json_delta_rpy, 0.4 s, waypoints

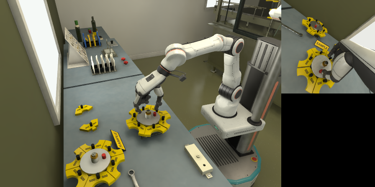R 695 194 131, 1 0 -100, 100 3 1, 42, tips 19 23 173, 21 111 175, 9 62 105, -14 57 94, -30 56 85. Camera 894 895 700, -19 -82 -55, -97 24 -3

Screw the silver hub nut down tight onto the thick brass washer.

{"arm": {"position": {"x": -8.5, "y": 0.0, "z": -0.4}, "rotation": {"roll": 0.1, "pitch": -0.1, "yaw": 0.0}, "thumb": {"thumb_x": -0.3, "thumb_y": 0.1, "thumb_z": -0.2}, "index": {"index_x": 0.0, "index_y": -0.1, "index_z": 0.0}, "middle": {"middle_x": 0.0, "middle_y": -0.1, "middle_z": 0.1}, "ring": {"ring_x": -0.1, "ring_y": 0.2, "ring_z": -0.3}, "little": {"little_x": -0.2, "little_y": 0.2, "little_z": -0.3}}}
